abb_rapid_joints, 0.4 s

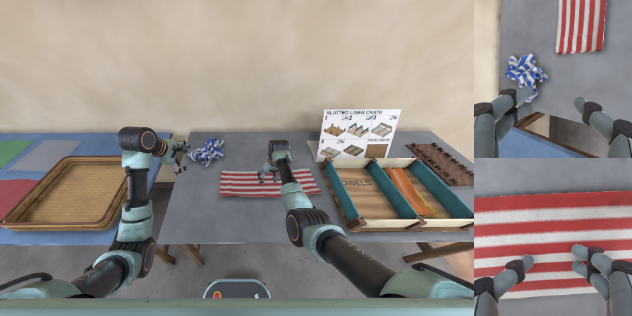R joints 36 -7 59 -5 -95 -88, 595 -166 36, -1 2 -100, -3 100 2, 48, tips 0 -33 145, 12 32 146, -12 32 146. L joints 22 8 115 23 -107 8, 561 211 242, 46 -24 -86, -88 0 -47, 52, tips 0 35 145, 12 -34 146, -12 -34 147. Torso joints 747. Base. Head 0 48. Camera 131 0 728, 67 0 -74, 0 -100 0
T_ROB_R: MoveAbsJ [35.6,-7.5,58.7,-4.9,-94.7,-87.6], vmax, fine, tool0;
T_ROB_R: g_MoveTo 48.2;
T_ROB_R: Set_thumb [0.0,-33.4,145.1];
T_ROB_R: Set_index [11.5,31.8,146.4];
T_ROB_R: Set_middle [-11.5,32.0,146.5];
T_ROB_L: MoveAbsJ [21.8,8.0,115.5,23.0,-107.3,8.2], vmax, fine, tool0;
T_ROB_L: g_MoveTo 52.5;
T_ROB_L: Set_thumb [0.0,35.4,145.4];
T_ROB_L: Set_index [11.5,-34.0,146.4];
T_ROB_L: Set_middle [-11.5,-34.3,146.6];
Set_torso [747.3];
Set_base [0.0,0.0,0.0];
Set_head [0.0,48.0];

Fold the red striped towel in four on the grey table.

T_ROB_R: MoveAbsJ [35.6,-7.4,55.3,-5.0,-91.0,-87.4], vmax, fine, tool0;
T_ROB_R: g_MoveTo 48.5;
T_ROB_R: Set_thumb [0.0,-33.7,145.2];
T_ROB_R: Set_index [11.5,31.6,146.3];
T_ROB_R: Set_middle [-11.5,32.1,146.4];
T_ROB_L: MoveAbsJ [21.8,8.0,115.4,22.9,-107.3,8.2], vmax, fine, tool0;
T_ROB_L: Set_thumb [0.0,35.7,145.4];
T_ROB_L: Set_index [11.5,-34.1,146.3];
T_ROB_L: Set_middle [-11.5,-34.4,146.5];
Set_base [0.1,-0.2,0.0];
